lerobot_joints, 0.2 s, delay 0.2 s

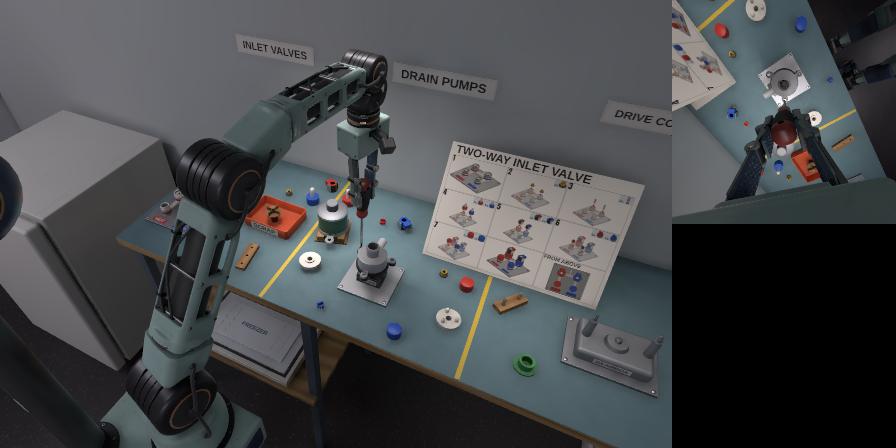R joints 15 24 7 68 -4 88 -81, 552 -99 249, 1 -1 -100, -96 29 -1, 31. Torso joints 296. Base. Camera -159 -410 868, 65 35 -68, 46 -89 -2
{"j1.pos": 15.2, "j2.pos": 24.2, "j3.pos": 7.5, "j4.pos": 67.7, "j5.pos": -3.8, "j6.pos": 87.8, "j7.pos": -81.5, "grip.pos": 22, "t1.pos": 296.3, "forward.pos": 0.0, "left.pos": 0.0, "turn_left.pos": 0.0}

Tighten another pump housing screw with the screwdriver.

{"j1.pos": 21.2, "j2.pos": 24.7, "j3.pos": 16.4, "j4.pos": 67.6, "j5.pos": -7.0, "j6.pos": 87.7, "j7.pos": -131.0, "grip.pos": 0, "t1.pos": 296.3, "forward.pos": -0.1, "left.pos": -0.1, "turn_left.pos": 0.0}
